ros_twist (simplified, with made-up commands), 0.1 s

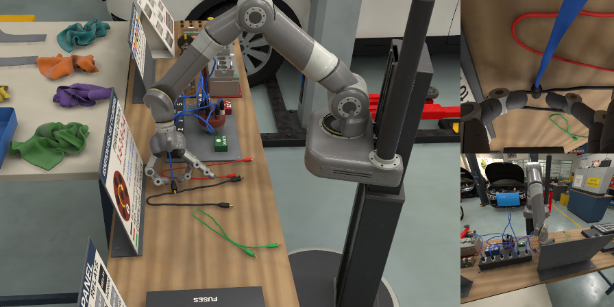R 569 163 23, -20 31 -93, -92 -38 7, 25, tips 0 -26 157, 30 119 162, 0 22 159, -30 123 159. Base. Camera 198 1501 1171, 11 -79 -60, -99 -17 3

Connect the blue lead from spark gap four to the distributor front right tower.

twist: {linear: {x: 0.002, y: -0.008, z: -0.027}, angular: {x: -0.01, y: -0.02, z: 0.01}}
gripper: {position: 0.028}
thumb: {thumb_x: 0.000, thumb_y: 0.000, thumb_z: 0.000}
index: {index_x: 0.000, index_y: 0.000, index_z: 0.000}
middle: {middle_x: 0.000, middle_y: 0.000, middle_z: 0.000}
ring: {ring_x: 0.000, ring_y: 0.000, ring_z: 0.000}
cmd_vel: {linear: {x: 0.000, y: 0.000}, angular: {z: 0.00}}
